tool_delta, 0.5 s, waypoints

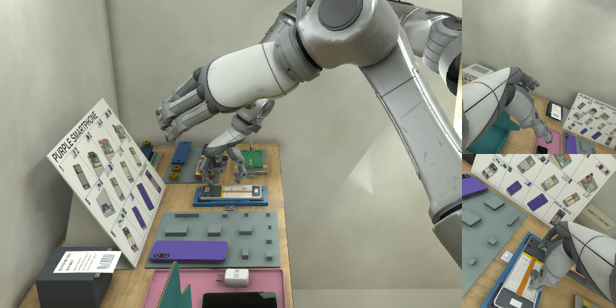R -41 604 1349, 8 100 -6, -100 8 4, 36, tips 13 15 127, 17 87 128, 7 47 80, -11 44 71. L -38 211 721, -33 62 71, 89 -5 46, 104, tips 9 10 133, 25 -112 135, 7 -113 135, -11 -113 131. Base. Camera 653, -1 36 93, 100 4 0

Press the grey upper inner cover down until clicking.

R499501517500499499501t500500500i500500500m500500500r500500500 L500500500500500500500 B500500500
